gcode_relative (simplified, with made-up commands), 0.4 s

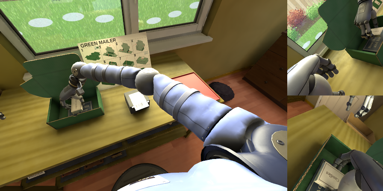R 565 199 74, -1 1 -100, -1 100 1, 46, tips 15 14 124, 24 75 125, 6 76 125, -10 42 56, -22 42 51. L 512 471 154, 18 -11 -98, -85 48 -21, 40, tips 15 -19 125, 21 -74 126, 4 -74 126, -13 -75 121, -28 -76 110. Base. Head -20 52. Camera 121 -25 588, 58 -21 -78, -34 -94 0

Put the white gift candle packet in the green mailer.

T1 G91 G1 X0.4 Y1.3 Z-39.1 A0.0 B0.0 C0.0 S31.6
T2 G91 G1 X0.0 Y0.0 Z0.0 A0.0 B0.0 C0.0 S40.4
